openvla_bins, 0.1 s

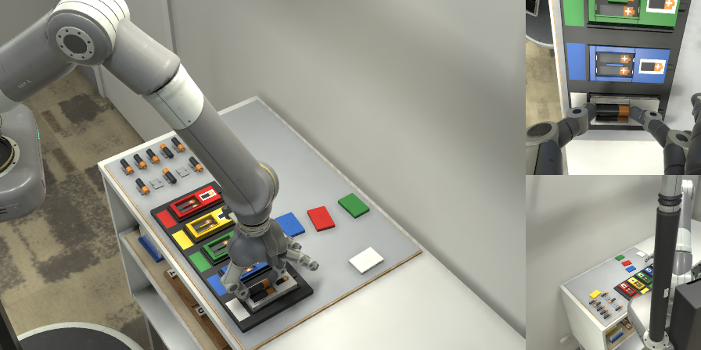R -8 219 1491, 5 71 70, 83 -42 36, 47, tips 0 -37 176, 30 113 166, 0 33 178, -30 114 166. Base. Camera 1248, -2 -72 -69

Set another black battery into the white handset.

128 128 128 128 128 128 75 128 127 128 128 128 128 128 130 128 128 128 128 128 128 128
